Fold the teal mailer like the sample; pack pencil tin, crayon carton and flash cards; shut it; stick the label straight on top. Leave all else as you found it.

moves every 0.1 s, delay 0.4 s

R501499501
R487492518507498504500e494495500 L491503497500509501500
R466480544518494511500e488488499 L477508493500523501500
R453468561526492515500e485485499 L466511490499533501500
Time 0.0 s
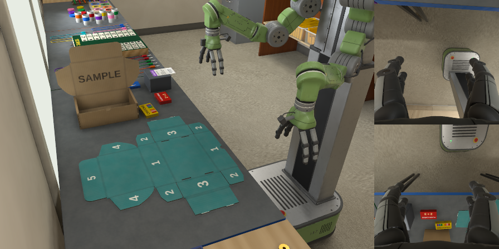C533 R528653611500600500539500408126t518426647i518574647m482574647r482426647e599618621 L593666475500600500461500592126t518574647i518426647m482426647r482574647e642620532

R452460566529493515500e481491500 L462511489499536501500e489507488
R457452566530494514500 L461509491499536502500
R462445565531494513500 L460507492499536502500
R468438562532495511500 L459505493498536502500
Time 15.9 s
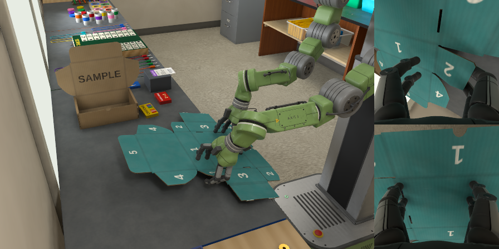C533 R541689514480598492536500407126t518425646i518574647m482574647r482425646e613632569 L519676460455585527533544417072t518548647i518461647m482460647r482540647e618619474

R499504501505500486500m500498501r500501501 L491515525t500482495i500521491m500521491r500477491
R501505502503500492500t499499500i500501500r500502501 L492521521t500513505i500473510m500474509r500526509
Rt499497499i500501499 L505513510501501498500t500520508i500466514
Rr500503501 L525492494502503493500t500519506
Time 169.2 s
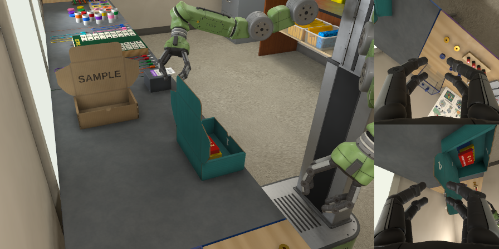C533 R488631532492571430599501489039t518472647i518527647m482528646r482473647e570597582 L577636390452588505568540438037t518527647i518474646m482473646r482526646e633594459

R498507502501491501500 L473505528494528510500
R501500501 L471505530494530511500
R502499501501500501500 L471504531494530511500
L471505531494530511500
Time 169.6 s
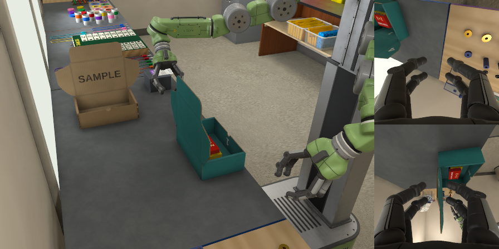C533 R485644533522570432595501531039t518472647i518528647m482528646r482473647e547588581 L564639403445581520531542414040t518528647i518472647m482472647r482528647e631597460

L469505531494530511500
R501499500 L468505530494530511500
L468505530493530512500
L469505531493530512500
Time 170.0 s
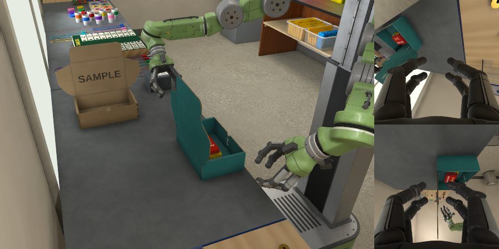C533 R484646534527571434592501539039t518472647i518528647m482528646r482473647e543585581 L552641415445575536487535407040t518528647i518472647m482472647r482528647e625598459

L470504531493529511500
L470504531494529511500
L469504531494530511500
R501499501 L476503524495523509500
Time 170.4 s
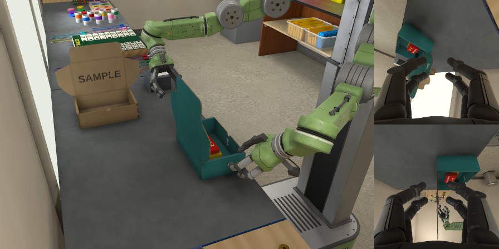C533 R484647534527571435592501539039t518472647i518528647m482528646r482473647e543585581 L538643428453571553443521421040t518528647i518472647m482472647r482528647e616597456

L488501512497511505500
hold
hold
hold
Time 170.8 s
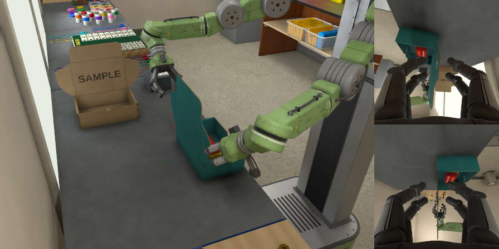C533 R484646534527571435592501539039t518472647i518528647m482528646r482473647e543586581 L525646441468570564412504452040t518528647i518472647m482472647r482528647e602592453

hold
hold
L501499499
hold
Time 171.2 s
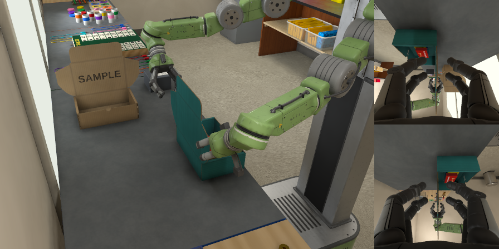C533 R484647534527571435592501539039t518472647i518528647m482528646r482473647e543586581 L522646444472570565408499461040t518528647i518472647m482472647r482528647e598591453

L502499500
hold
hold
R505505495500500499500t500503500i500497500m500498500r500503500 L499505506500501499500t500497500i500503500m500503500r500496500
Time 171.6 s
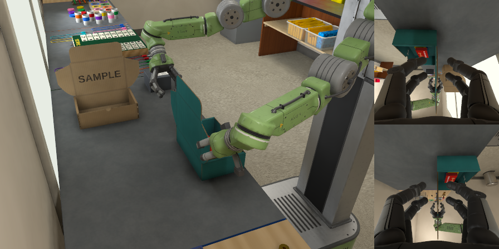C533 R484647534527571434592501539039t518472647i518528647m482528646r482473647e543585581 L522646444471570565408499461040t518528647i518472647m482472647r482528647e598591453

R508511489501501498500t500505500i500495500m500496500r500505500 L496512512500501498500t500495500i500506500m500505500r500494500
R509515486 L495516515500501498500t500495500m500505500
R507515486t500505500i500495500m500496500r500505500 L495515514t500495500i500506500m500505500r500494500
R508514486500500500500t500505500i500495500m500496500r500505500 L496514515t500495500i500506500m500505500r500494500
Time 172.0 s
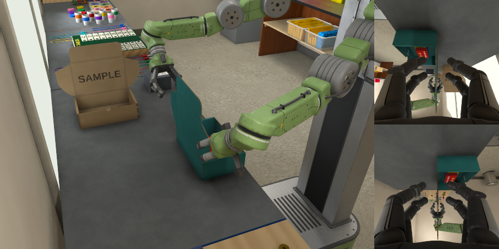C533 R484647534527571434592501539039t518472647i518528647m482528646r482473647e543585581 L522646444471570565408499461040t518528647i518472647m482472647r482528647e599591453

R508512488t500505500i500495500m500496500r500505500 L496512514t500495500i500506500m500505500r500494500
R506508493t500505500i500495500m500496500r500505500 L499508509t500495500i500506500m500505500r500494500
Rt500505500i500495500m500496500r500505500 L500502504t500495500i500506500m500505500r500494500
R501499500t500505500i500495500m500496500r500505500 Lt500495500i500506500m500505500r500494500
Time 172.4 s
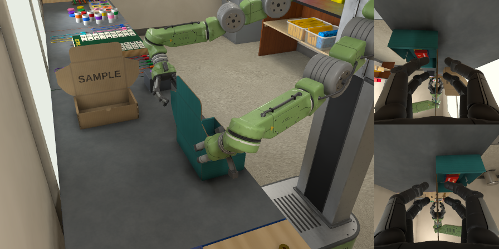C533 R487653528528571435592499538028t518478646i518522647m482524646r482478647e544588578 L519653450474571566407501462028t518522647i518478647m482478647r482521647e596592454

Rt500505500i500495500m500496500r500505500 Lt500495500i500506500m500505500r500494500
Rt500505500i500495500m500496500r500505500 Lt500495500i500506500m500505500r500494500
R503499501500501500500t500505500i500495500m500496500r500505500 L502499501500498500500t500495500i500506500m500505500r500494500
R505499501500508500500t500505500i500495500m500496500r500505500 L505499502500492500500t500495500i500506500m500505500r500494500
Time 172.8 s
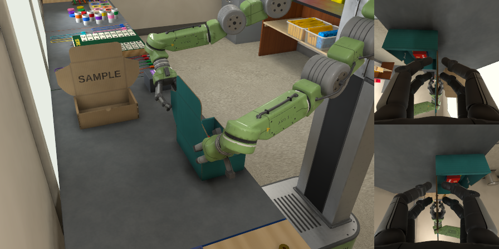C533 R488656525528571435592499538016t518484646i518517647m482519646r482484647e545589576 L518656453474571566407501462015t518516647i518485647m482483647r482514647e595593456

R509499502500516500500t500505500i500495500m500496500r500505500 L508499504500485500500t500495500i500505500m500506500r500498500
R512498503500519500500t500505500i500495500m500496500r500505500 L511498506500481500500t500499500i500501499m500506500r500499499
R512498503500520500500t500499500i500497500m500496500r500505500 L511498507500479500500t500494497i500510495m500509496r500490495
R511499501499520500500t500499499i500500499m500498500 L509499507501479500500t500483491i500524486m500523487r500475486
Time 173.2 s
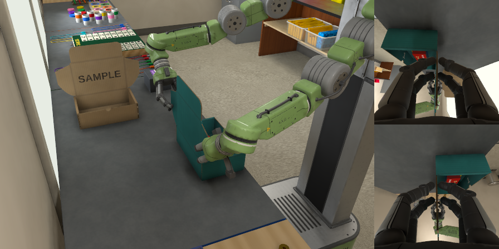C533 R488656525527571435593499537004t518490646i518511647m482515646r482489647e545590576 L518656453472571565408501460002t518510647i518492647m482489647r482508647e596593457

R510499500499520500500t500512494i500485492m500486494r500513493 L507499507501480501500t500473484i500534477m500534476r500463475
R509500499500520500500t500524487i500472483m500473485r500526483 L505499507500480501500t500471482i500535475m500537474r500463473
R509500498500520500500t500531482i500464475m500464476r500534474 L505499508500480500500i500534476
R510499497499520501500t500529482r500533476 L506499509501479500500m500536475r500464474
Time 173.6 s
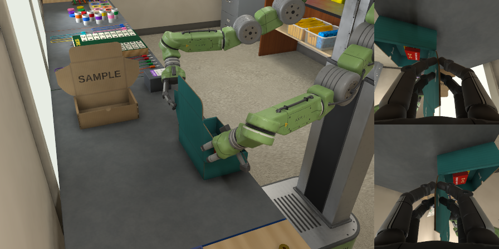C533 R492656526508571430600499510001t519491648i518508647m482512647r482494647e561600579 L521656454456571555423501436000t518510647i518495646m482491647r482506647e609604465

R510499496499520501500 L505499510501479501500
R510499496499520500500t500528483 L504499510500480502500t500473483
R509499495499520500500m500466478 L503500511500480502500
R509500494499520501500 L503500511501480503500
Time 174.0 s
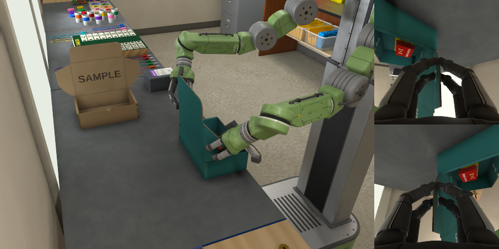C533 R495656526488571431598499481000t519493646i518505645m482510645r482497645e577607581 L523656456442571540444501417000t518508646i518496645m482492646r482505646e621611476

R509500493499520501500 L503500511501480504500
R509501493499520501500 L502501511501480505500
R509501493498520502500 L502501512500481505500
R510501493498519503500 L502501512499481506500
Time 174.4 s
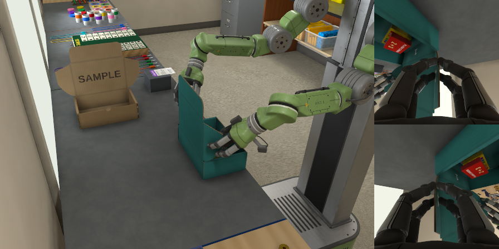C533 R498656525468571438589500454000t519493646i518505645m482509645r482497645e591610582 L525656459432570521471500404000t518508646i518496645m482493646r482505646e632615485

R510501493498519504500 L502502512499481508500
R509502493497519505500 L502502512499482509500
R509503493496519506500 L502503511499482510500
R510504492496518506500 L502504512498483511500
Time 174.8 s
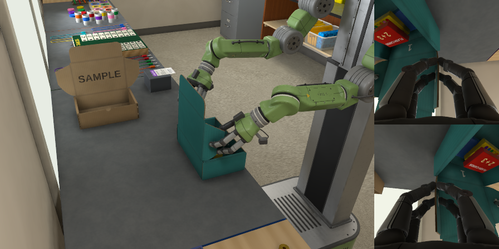C533 R501656524450570449572500430000t519493646i518506645m482509645r482496645e603612583 L526656462425567500499499400000t518508646i518496645m482493646r482505646e642616492

R510505493495517507500 L503505512498484512500
R510506495493515510500 L504506511497486514500
R511507496492512513500 L505507510496488517500
R511509499492507516500 L506509508494493519500i500534477r500463473
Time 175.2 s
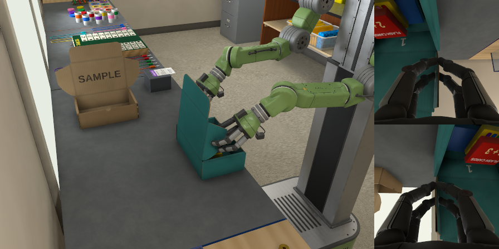C533 R504657522433564462550501413000t519493646i518506646m482509645r482496645e610612586 L527658466421558478526499403000t518508646i518496645m482493646r482505646e651617495

R510511500492503518500 L507511506493497520500
R509513502494499518500 L507513505492501519500
R508512502495497517500i500464475 L507513504491503518500
R505509500497496512500 L504509504494503512500
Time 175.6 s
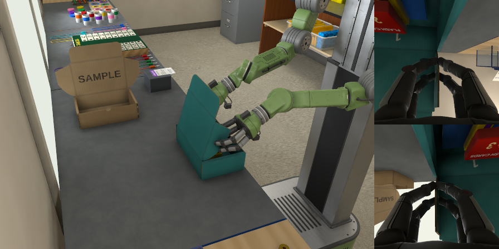C533 R507660521417549472531498405000t519494646i518506646m482508645r482496645e614615590 L529660469418541460545502411000t518508646i518496645m482493646r482505647e655619494

R503504498 L502503503497502506500
R501500498500499501500 L500499502
L500499502
Rt500524486i500468479m500472483r500530481 Lt500472482i500536475m500537472r500460470
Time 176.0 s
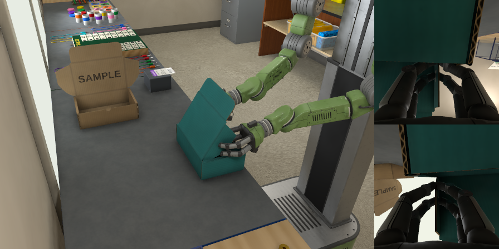C533 R510664522409525468533497406000t519494646i518506646m482508645r482496645e617621594 L531664470411516458543503410000t518508646i518496646m482493646r482505647e658623493

Rt500510495i500485493m500487494r500513493 Lt500470480i500538472m500540468r500458466
Rt500499500i500500501m500500501r500500501 Lt500469479i500539471r500457465
Rt500499500i500501500m500501500r500499500
Rt500499500i500502500m500502500r500499500
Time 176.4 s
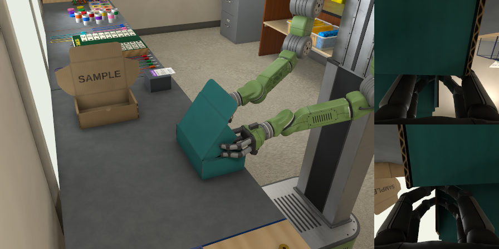C533 R510665522408522466534496406000t519494646i518506646m482508645r482496645e617622594 L532665470410514458543504410000t518508646i518496646m482493646r482506647e658624493

Rt500499499i500502499m500502499r500500499
Rt500497499i500505500m500505500r500497499
Rt500490499i500511500m500511501r500488499
Rt500483499i500516500m500517501r500481499
Rt500477498i500519500m500520501r500474499
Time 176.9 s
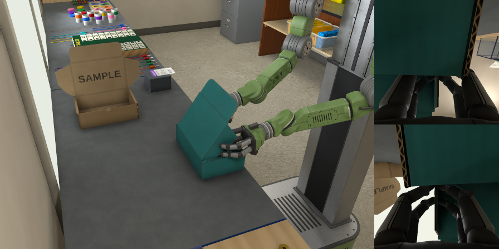C533 R510664522409522466534497406001t519490647i518508646m482510646r482492647e617622594 L532665470410514458543504410000t518507646i518496645m482493646r482505646e658624493

Rt500485499i500515500r500483500
Rt500494500m500508500r500492501 Li500539472m500541467
Rt500501501m500502500r500500501
Ri500502500
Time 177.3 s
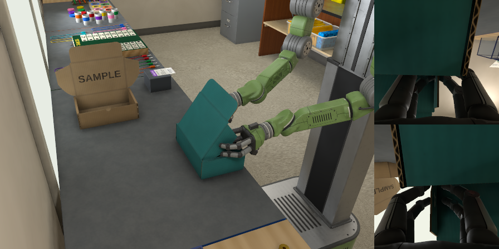C533 R510665521409522466534497406026t519477646i518519646m482522646r482479646e617622594 L531665470410513458542503410000t518507646i518496645m482493646r482505646e658624493

R502499501
R511497504
R522494508
R529492511
R531491512
